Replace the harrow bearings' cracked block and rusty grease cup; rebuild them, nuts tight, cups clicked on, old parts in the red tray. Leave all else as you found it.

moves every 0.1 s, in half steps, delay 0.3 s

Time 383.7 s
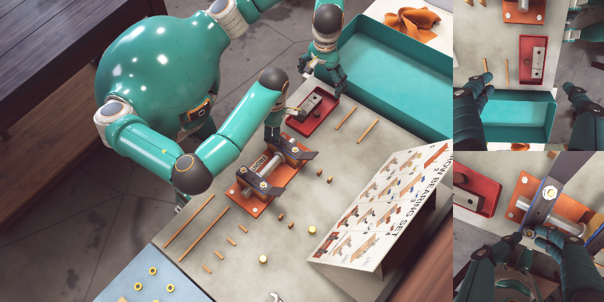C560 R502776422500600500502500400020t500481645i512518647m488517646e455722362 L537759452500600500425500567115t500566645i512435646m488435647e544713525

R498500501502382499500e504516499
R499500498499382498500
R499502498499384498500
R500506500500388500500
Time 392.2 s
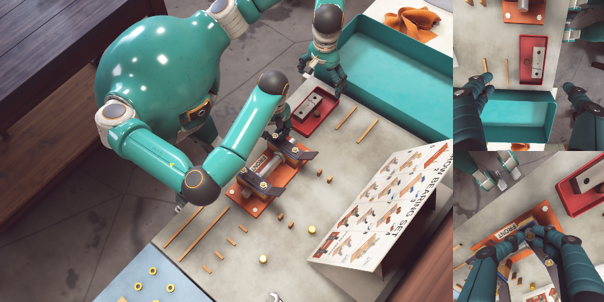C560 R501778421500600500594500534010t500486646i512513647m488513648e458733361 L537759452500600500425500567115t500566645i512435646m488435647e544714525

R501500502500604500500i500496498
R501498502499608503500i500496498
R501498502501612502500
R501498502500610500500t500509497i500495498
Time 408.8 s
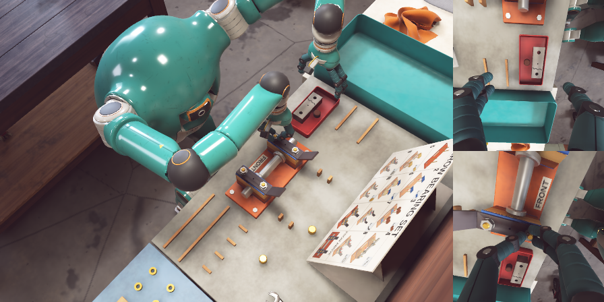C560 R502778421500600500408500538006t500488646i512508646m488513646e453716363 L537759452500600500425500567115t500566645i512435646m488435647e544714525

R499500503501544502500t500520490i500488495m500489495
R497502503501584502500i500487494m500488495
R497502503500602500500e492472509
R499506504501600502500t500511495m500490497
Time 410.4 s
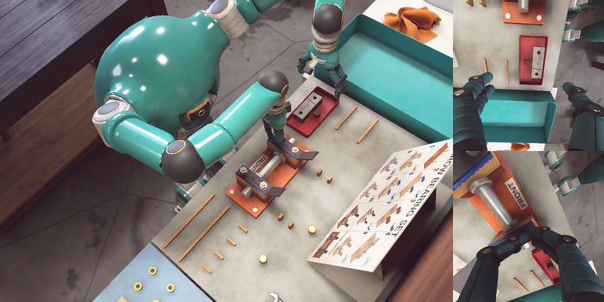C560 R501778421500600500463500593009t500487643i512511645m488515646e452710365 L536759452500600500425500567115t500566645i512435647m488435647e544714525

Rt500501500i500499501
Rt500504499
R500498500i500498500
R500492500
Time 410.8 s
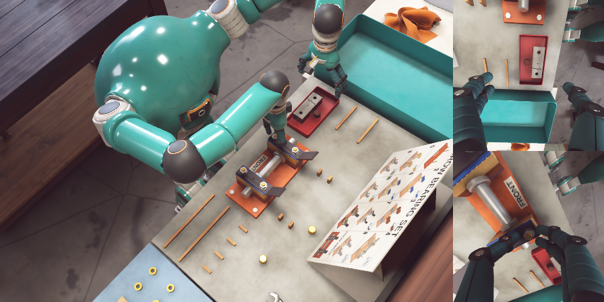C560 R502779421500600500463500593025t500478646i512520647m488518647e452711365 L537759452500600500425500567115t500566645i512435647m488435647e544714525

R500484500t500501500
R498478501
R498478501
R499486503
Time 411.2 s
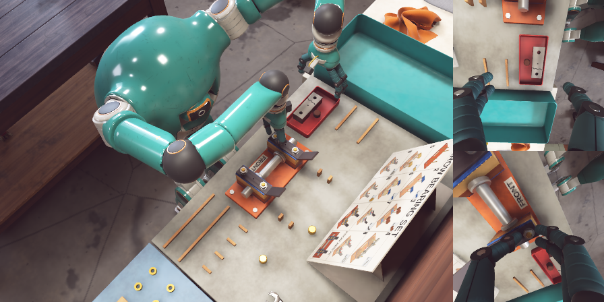C560 R502777421500600500463500593021t500481645i512518647m488518647e452710365 L537759452500600500425500567115t500566645i512435647m488435647e544714525

hold
R500500500
hold
R499496498t500496500i500504500m500504500
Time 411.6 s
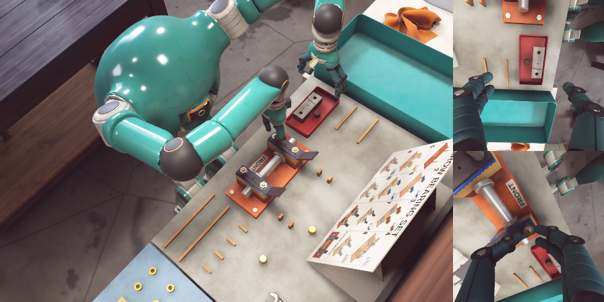C560 R501774422500600500463500593020t500481645i512518647m488518647e451709365 L537759452500600500425500567115t500566645i512435647m488435647e544714525

R494478489500494500500t500492500i500507500m500507500
R487464475500488500500i500507500
R475474449500476500500
R463494426500466500500
R458506413500460500500
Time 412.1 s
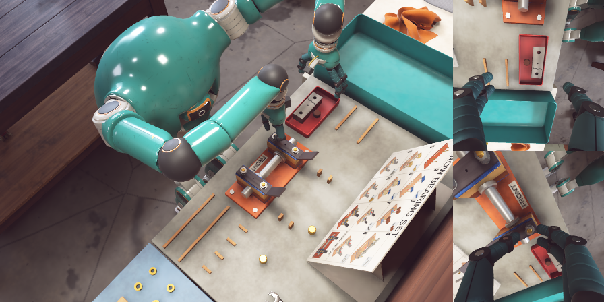C560 R500770419500600500459500591031t500475645i512523647m488523647e449707363 L537759452500600500425500567115t500566645i512435646m488435647e544714525

R455508410500458500500
R454510408500456500500e424522443
R458510406500456500500e423518452
R468510403500456500500
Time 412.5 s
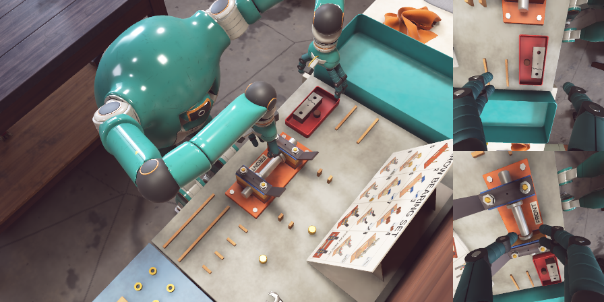C560 R492769401500600500435500576035t500473645i512525647m488525647e435711350 L537759452500600500425500567115t500566645i512435647m488435647e544714525

R478510402498454501500
R492510399498454501500
R504510398497454499500
R514510398499456498500
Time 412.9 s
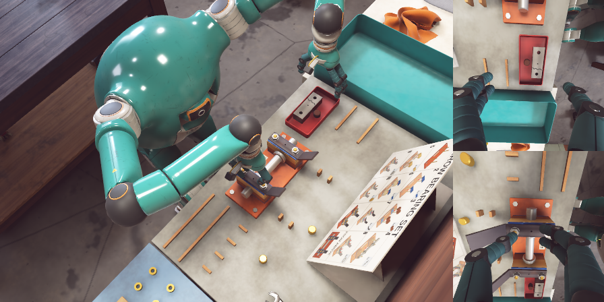C560 R484771381500600500414500551035t500473645i512525647m488525647e419717341 L536759452500600500425500567115t500566645i512435647m488435647e544714525

R521510398499456498500
R523510399498456501500
R520514403497458499500
R519530418497462499500e503516497
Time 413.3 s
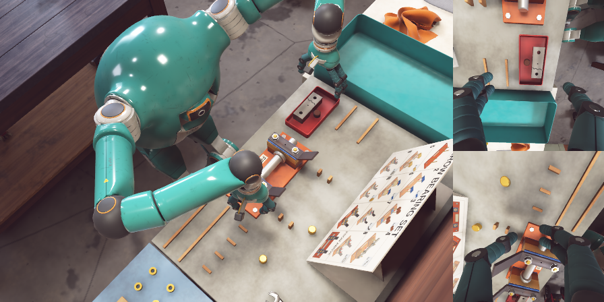C560 R487773359500600501402500520035t500473645i512525647m488525647e414722338 L537759452500600500425500567115t500566645i512435647m488435647e544714525

R516548434497470499500
R509554459497482499500
R504548482498492501500
R501528496
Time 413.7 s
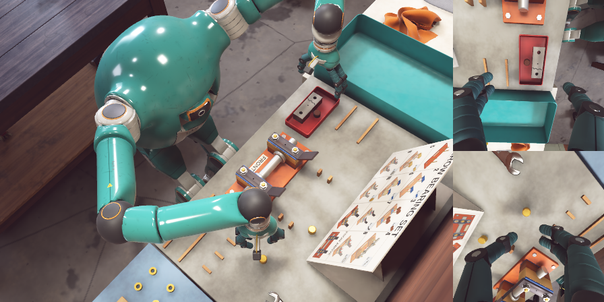C560 R491780340500600500400500492035t500473645i512525647m488525647e415727337 L537759452500600500425500567115t500566645i512435647m488435647e544714525

R500510500
R500500500499500498500
R500500500
R500502500
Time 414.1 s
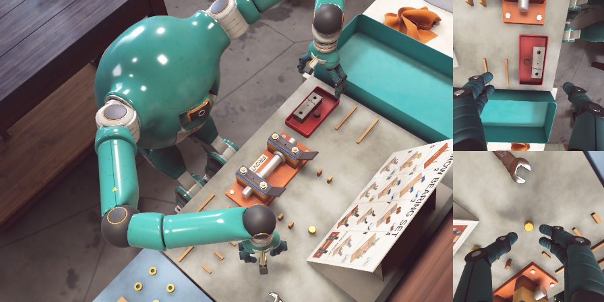C560 R491786338499600500401499489035t500473645i512525647m488525647e416729337 L537759452500600500425500567115t500566645i512435646m488435647e544714525

R500518500
R501536502
R501540502
R500536500
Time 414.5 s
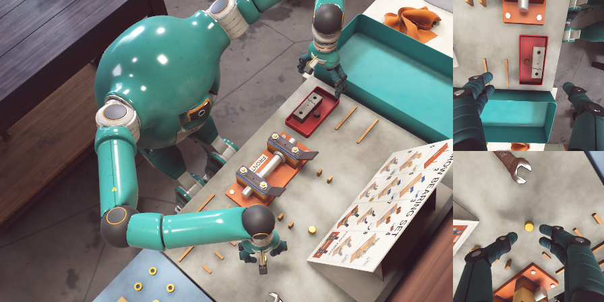C560 R491788338500600500401500488035t500473645i512525647m488525647e415730336 L537759452500600500425500567115t500566645i512435647m488435647e544714525

R500530500
R500524500
R500514500
hold
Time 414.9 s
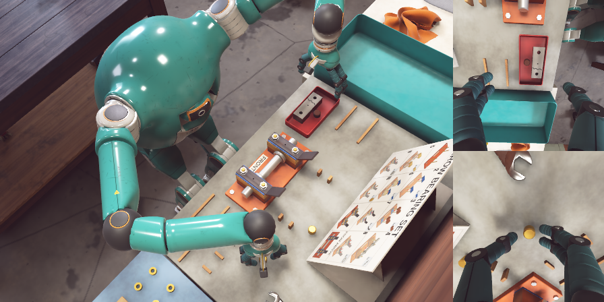C560 R491796338500600500401500488035t500473645i512525647m488525647e416734336 L537759452500600500425500567115t500566645i512435646m488435647e544714525

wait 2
Rt500505500i500494500m500495500
hold
Rt500505500m500495500
Rt500505500i500494500m500495500
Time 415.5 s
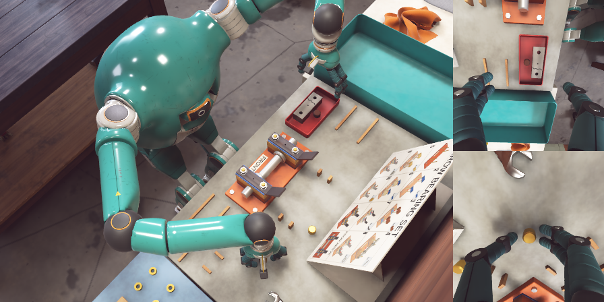C560 R491798338500600500401500488035t500473645i512525647m488525647e416734336 L537759452500600500425500567115t500566645i512435647m488435647e544714525

Rt500505500i500494500m500495500
Rt500505500i500494500m500495500
Rt500505500i500494500m500495500
Rt500505500i500494500m500495500
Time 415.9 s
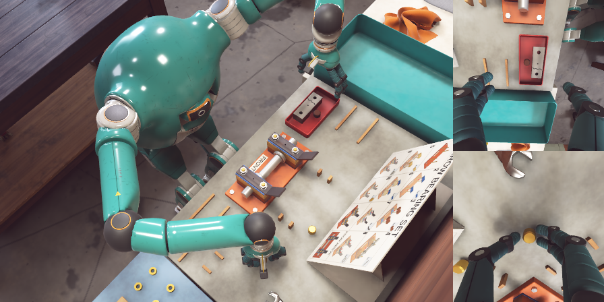C560 R491798338500600500401500488022t500480645i512518647m488519647e416734336 L537759452500600500425500567115t500566645i512435646m488435647e544714525

Rt500499500i500499499m500495500
Rt500504498i500496498m500498499
Rt500510496i500492496m500494497
Rt500515494i500489496m500492496
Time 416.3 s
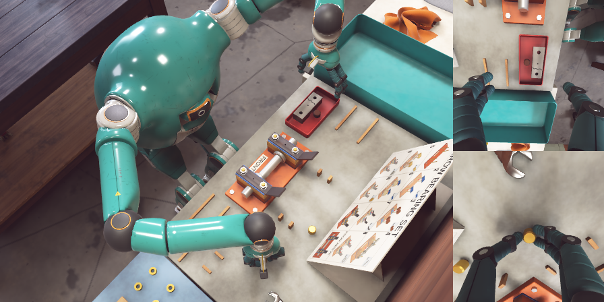C560 R491798338500600500401500488015t500483646i512514648m488515647e416734336 L537759452500600500425500567115t500566645i512435647m488435647e544714525

R500496500t500512496i500491497m500493497
R500488500
R502480499t500510496
R500476500
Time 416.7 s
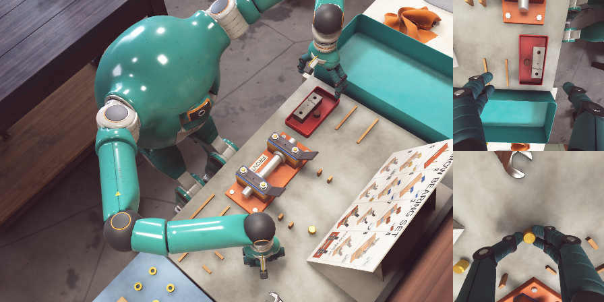C560 R491798338500600500401500488013t500484645i512514647m488514646e416734336 L537759452500600500425500567115t500566645i512435646m488435647e544714525

R500480500
R500490500
hold
hold
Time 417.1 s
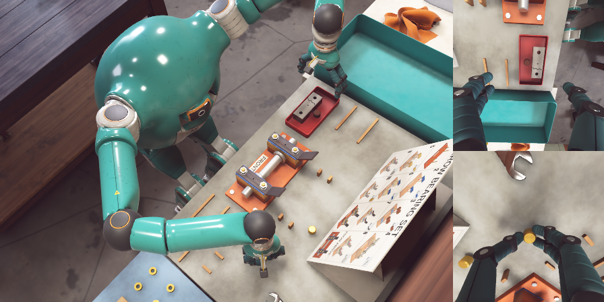C560 R491793338500600500401500488013t500484645i512514647m488514646e415733336 L537759452500600500425500567115t500566645i512435647m488435647e544714525

R501472502
R500444506500498500500
R496426525502494499500e498464507
R492422547502488499500
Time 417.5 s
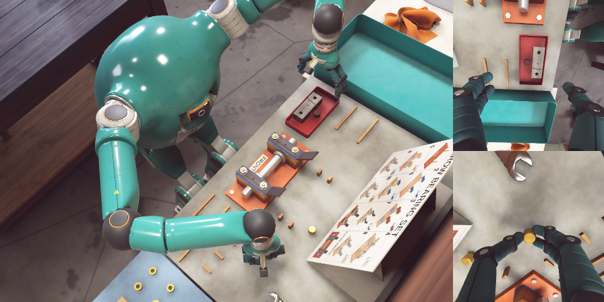C560 R491792338500600500401500488013t500484645i512514647m488514646e416732336 L537759452500600500425500567115t500566645i512435647m488435647e544714525

R491438573500482500500
R489462592501476502500
R487480601501474502500
R488486603500474500500t500512495i500489496m500492497
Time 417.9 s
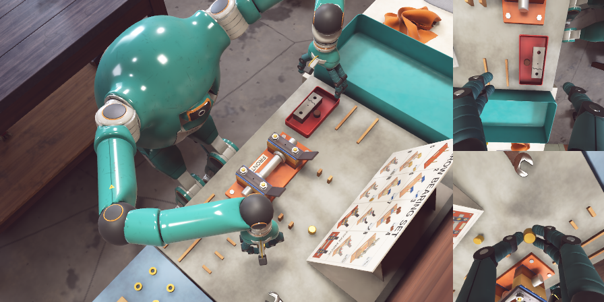C560 R490777345501600500402501482013t500484645i512514647m488514646e415725338 L537759452500600500425500567115t500566645i512435647m488435647e544714525

R493488604500474500500t500510496i500490497m500493498
R501488603503474501500m500493497e537482517
R513490603503472501500
R527488599502472499500
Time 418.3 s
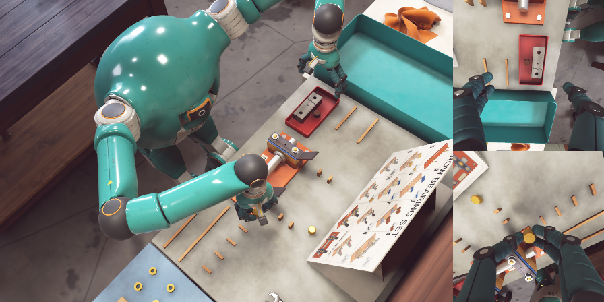C560 R488772367500600499407500464013t500484645i512514647m488514646e419722339 L537759452500600500425500567115t500566645i512435647m488435647e544714525

R540490594500474500500
R551488588500474500500
R557490588502474499500e579492554
R556490587502474499500e575488561
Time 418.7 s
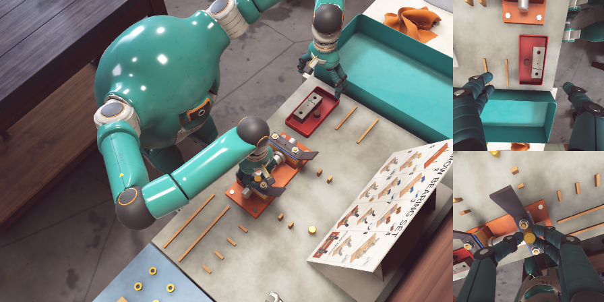C560 R491770389500600500416500445013t500484645i512514647m488514646e433719346 L537759452500600500425500567115t500566645i512435646m488435647e544714525

R551494578500476500500
R544500568499480498500
R530516545501486497500
R516528522
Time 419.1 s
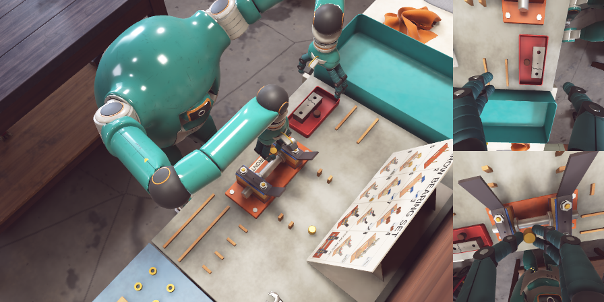C560 R503768408499600500429499430013t500484645i512514647m488514646e450717358 L537759452500600500425500567115t500566645i512435647m488435647e544714525

R504524507500498500500
R501508502
hold
hold
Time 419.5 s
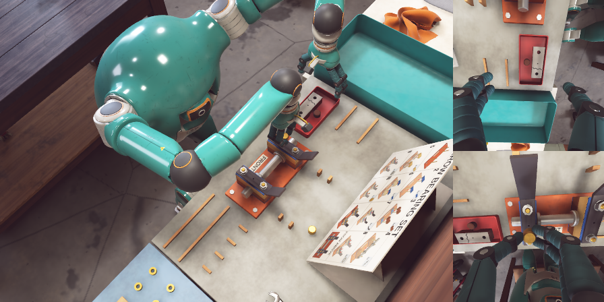C560 R509772416500600500435500424013t500484645i512514647m488514646e455719363 L537759452500600500425500567115t500566645i512435647m488435647e544714525

R499510498t500512495i500489495m500492497
R499522498t500515493i500486494m500489496
R501522497t500516493
R499518498
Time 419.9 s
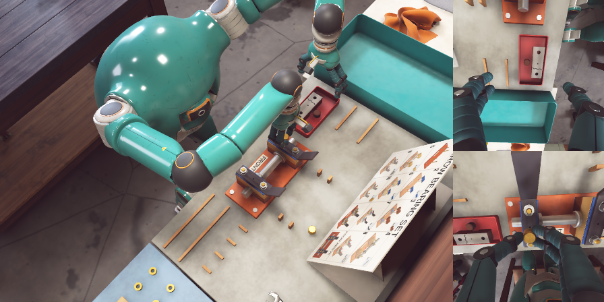C560 R509773416500600500435500424013t500484645i512514647m488514646e455720363 L537759452500600500425500567115t500566645i512435646m488435647e544714525

R500516500
R500516500
R500514500
R500518500t500518492i500484494m500487495
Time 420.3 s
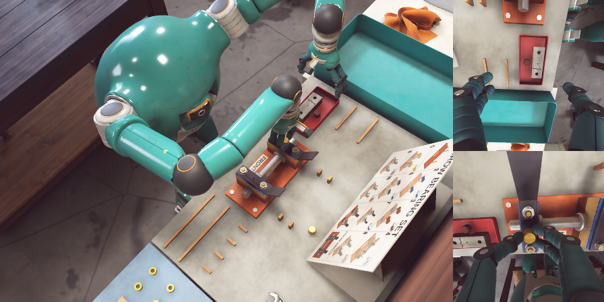C560 R509777416500600500435500424012t500485645i512513647m488514646e456722362 L537759452500600500425500567115t500566645i512435647m488435647e544714525

R500520500t500520491i500483493m500485494
Rt500522489i500481491m500484493
Ri500481492
hold
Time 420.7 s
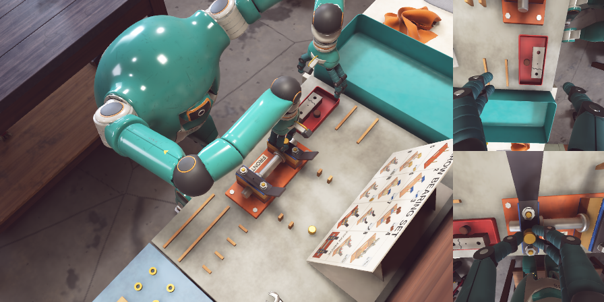C560 R509778416501600500435500424011t500485645i512513646m488513646e456723362 L536759452500600500425500567115t500566645i512435647m488435647e544714525

R499514498t500521490
R499506498
R500500500
R500496500
R500494500
R500494500t500516493i500485494m500488496
Rt500517492m500487495
